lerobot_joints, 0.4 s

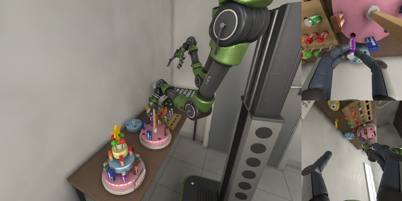R joints 57 16 131 -132 107 19, 409 -439 1262, 31 53 -79, -87 50 0, 100, tips 0 -59 146, 12 58 147, -12 58 147. L joints -45 15 84 -43 -100 -70, 498 -75 973, 23 -10 -97, 40 92 0, 10, tips 0 15 145, 12 -12 146, -12 -13 147. Torso joints 785. Base. Camera 172 773 1514, 32 -85 -42, -94 -34 -5
{"right_j1.pos": 56.7, "right_j2.pos": 15.5, "right_j3.pos": 130.6, "right_j4.pos": -131.8, "right_j5.pos": 107.4, "right_j6.pos": 19.1, "right_grip.pos": 79, "right_thumb_x.pos": 0.0, "right_thumb_y.pos": -58.9, "right_thumb_z.pos": 145.7, "right_index_x.pos": 11.5, "right_index_y.pos": 57.9, "right_index_z.pos": 146.7, "right_middle_x.pos": -11.5, "right_middle_y.pos": 57.9, "right_middle_z.pos": 146.7, "left_j1.pos": -45.1, "left_j2.pos": 14.6, "left_j3.pos": 84.4, "left_j4.pos": -42.6, "left_j5.pos": -99.6, "left_j6.pos": -70.0, "left_grip.pos": 8, "left_thumb_x.pos": 0.0, "left_thumb_y.pos": 14.7, "left_thumb_z.pos": 145.0, "left_index_x.pos": 11.5, "left_index_y.pos": -12.0, "left_index_z.pos": 146.3, "left_middle_x.pos": -11.5, "left_middle_y.pos": -12.7, "left_middle_z.pos": 146.9, "t1.pos": 785.5, "forward.pos": 0.0, "left.pos": 0.0, "turn_left.pos": 0.0}

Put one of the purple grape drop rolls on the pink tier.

{"right_j1.pos": 56.7, "right_j2.pos": 15.5, "right_j3.pos": 130.6, "right_j4.pos": -131.8, "right_j5.pos": 107.4, "right_j6.pos": 19.1, "right_grip.pos": 79, "right_thumb_x.pos": 0.0, "right_thumb_y.pos": -59.5, "right_thumb_z.pos": 145.7, "right_index_x.pos": 11.5, "right_index_y.pos": 57.5, "right_index_z.pos": 147.0, "right_middle_x.pos": -11.5, "right_middle_y.pos": 57.6, "right_middle_z.pos": 147.0, "left_j1.pos": -44.7, "left_j2.pos": 14.7, "left_j3.pos": 81.8, "left_j4.pos": -42.8, "left_j5.pos": -98.5, "left_j6.pos": -68.1, "left_grip.pos": 0, "left_thumb_x.pos": 0.0, "left_thumb_y.pos": 5.2, "left_thumb_z.pos": 141.4, "left_index_x.pos": 11.5, "left_index_y.pos": -5.2, "left_index_z.pos": 143.8, "left_middle_x.pos": -11.5, "left_middle_y.pos": -3.6, "left_middle_z.pos": 143.7, "t1.pos": 785.5, "forward.pos": 0.1, "left.pos": 0.0, "turn_left.pos": 0.0}
